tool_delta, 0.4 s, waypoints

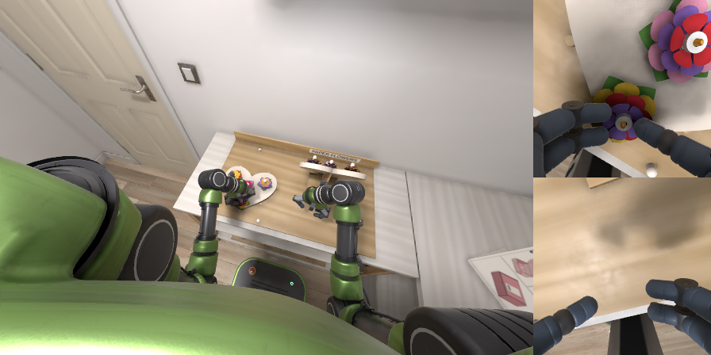R 172 700 263, 0 100 0, 90 0 -44, 42, tips 0 -30 130, 12 29 131, -12 29 131. L -117 759 331, 0 100 0, 96 0 29, 20, tips 0 19 129, 12 -18 131, -12 -18 131. Base. Camera 811, 0 86 51, 100 0 0

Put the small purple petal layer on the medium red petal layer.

R500500500500500500499t500500500i500500500m500500500 L500502485500500500539t500521510i500479509m500480509 B500500500
